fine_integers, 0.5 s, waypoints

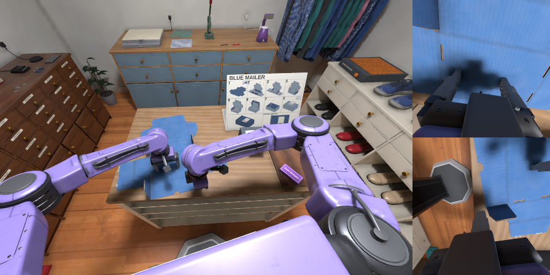R 346 -55 936, 0 0 -100, 100 -5 0, 0. L 502 64 875, 0 0 -100, -5 -100 0, 90. Base. Head -16 52. Camera 120 -20 1536, 59 -17 -79, -27 -96 0
34631,-5537,93620,-22699,-21675,-43,0,50163,6437,87492,31407,-733,54,8968,0,0,0,-2743,9068

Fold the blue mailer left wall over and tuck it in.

34841,-5540,93146,-22715,-21654,-59,0,50150,6457,86575,31420,-723,15,9011,-8,0,-5,-2738,9069
